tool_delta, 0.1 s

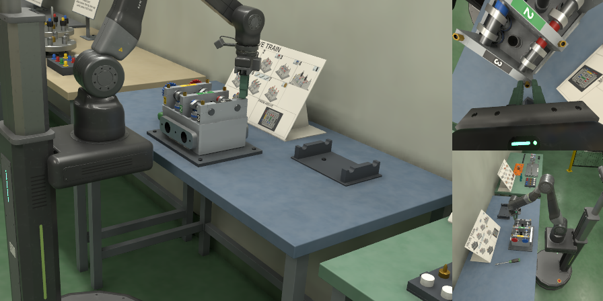R 81 508 1800, 0 100 0, 22 0 98, 17. Base. Camera 695, 2 36 93, 100 -5 0

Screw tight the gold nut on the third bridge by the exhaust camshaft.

R500500500500500453490 B500500500
